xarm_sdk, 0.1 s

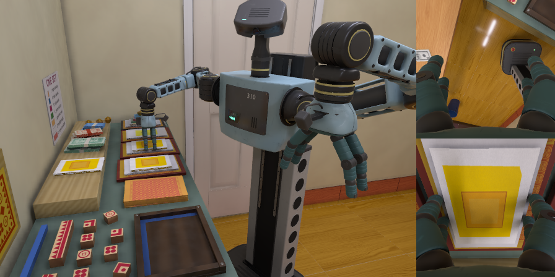R 237 -470 -10, 0 0 -100, 41 91 0, 112, tips 19 -67 130, 19 67 130, -19 67 130, -19 -67 130. L 367 434 235, 0 0 -100, 0 -100 0, 112, tips 19 66 131, 19 -66 131, -19 -66 131, -19 66 131. Base. Camera 829 676 472, -60 -73 -34, -78 63 1
right.set_servo_cartesian([237.3, -470.0, -10.2, 179.9, 0.3, 155.9])
right.set_gripper_position(850)
right.move_thumb(18.7, -67.1, 130.5)
right.move_index(18.6, 67.0, 130.3)
right.move_middle(-18.6, 66.9, 130.5)
right.move_ring(-18.6, -67.0, 130.4)
left.set_servo_cartesian([366.7, 434.4, 235.4, 179.9, 0.1, 0.0])
left.set_gripper_position(850)
left.move_thumb(18.6, 66.1, 131.0)
left.move_index(18.6, -66.1, 131.0)
left.move_middle(-18.6, -66.1, 131.0)
left.move_ring(-18.6, 66.1, 131.0)
base.move(0.0, 0.0, 0.0)

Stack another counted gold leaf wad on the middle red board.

right.set_servo_cartesian([246.8, -467.6, 33.6, 179.8, 0.3, 155.9])
right.move_thumb(18.7, -73.2, 126.5)
right.move_index(18.6, 73.4, 126.8)
right.move_middle(-18.6, 73.2, 127.0)
right.move_ring(-18.6, -73.3, 127.7)
left.set_servo_cartesian([366.8, 434.4, 235.4, 179.9, 0.1, 0.0])
base.move(-0.3, 0.0, 0.0)
